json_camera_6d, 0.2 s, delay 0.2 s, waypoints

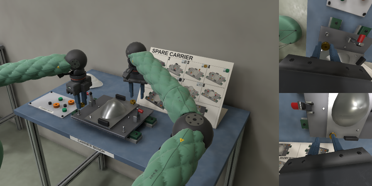R -12 10 1259, 1 88 47, -96 -13 26, 39. L -257 49 1213, 0 88 48, 53 -41 74, 27. Base. Camera 726, -1 -88 -48
{"right": {"position": [-0.012, 0.010, 1.259], "rotation": [-0.289, 0.457, -0.841, -0.957, -0.128, 0.259], "gripper": 0.039}, "left": {"position": [-0.257, 0.049, 1.213], "rotation": [-0.850, -0.252, 0.463, 0.527, -0.411, 0.744], "gripper": 0.027}, "base": [0.000, 0.000, 0.000]}

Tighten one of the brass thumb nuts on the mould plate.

{"right": {"position": [-0.031, 0.018, 1.288], "rotation": [-0.243, 0.462, -0.853, -0.970, -0.105, 0.219], "gripper": 0.039}, "left": {"position": [-0.214, 0.078, 1.193], "rotation": [-0.866, -0.237, 0.441, 0.500, -0.418, 0.758], "gripper": 0.018}, "base": [0.000, 0.000, 0.001]}
